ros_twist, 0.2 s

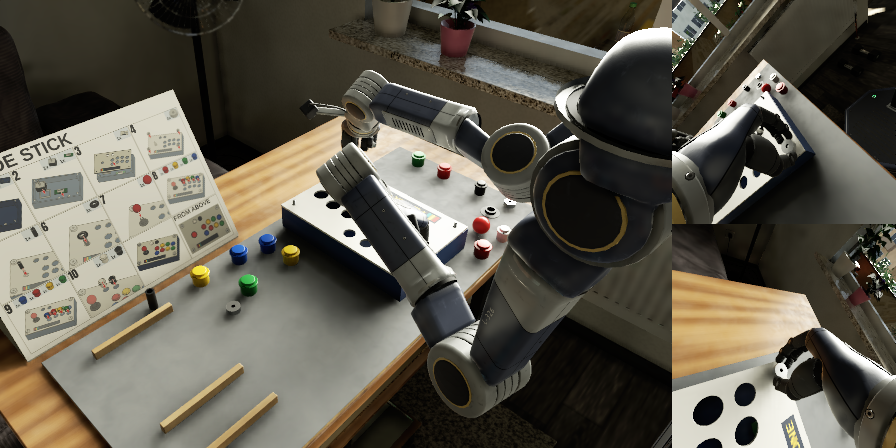R 621 -131 81, 0 1 -100, 71 -71 -1, 19, tips 13 29 124, 24 63 125, 5 63 125, -10 41 57, -22 40 52. L 358 34 81, 0 1 -100, 16 99 1, 19, tips 18 -29 124, 24 -63 125, 6 -64 124, -10 -41 58, -22 -40 52. Base. Camera -35 630 715, 53 -58 -62, -73 -68 2

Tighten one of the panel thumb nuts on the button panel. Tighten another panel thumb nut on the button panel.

right_twist: {linear: {x: -0.002, y: -0.001, z: -0.001}, angular: {x: 0.01, y: 0.00, z: 1.57}}
right_gripper: {position: 0.025}
right_thumb: {thumb_x: 0.000, thumb_y: -0.018, thumb_z: 0.002}
right_index: {index_x: 0.000, index_y: 0.018, index_z: 0.001}
right_middle: {middle_x: 0.000, middle_y: 0.020, middle_z: 0.001}
right_ring: {ring_x: 0.000, ring_y: 0.000, ring_z: 0.000}
right_little: {little_x: 0.000, little_y: 0.000, little_z: 0.000}
left_twist: {linear: {x: -0.001, y: -0.002, z: -0.001}, angular: {x: 0.01, y: 0.00, z: 1.57}}
left_gripper: {position: 0.025}
left_thumb: {thumb_x: -0.003, thumb_y: 0.019, thumb_z: 0.001}
left_index: {index_x: -0.004, index_y: -0.022, index_z: 0.000}
left_middle: {middle_x: 0.000, middle_y: -0.017, middle_z: 0.000}
left_ring: {ring_x: 0.000, ring_y: 0.002, ring_z: 0.006}
left_little: {little_x: 0.000, little_y: 0.000, little_z: 0.000}
cmd_vel: {linear: {x: 0.000, y: 0.000}, angular: {z: 0.00}}
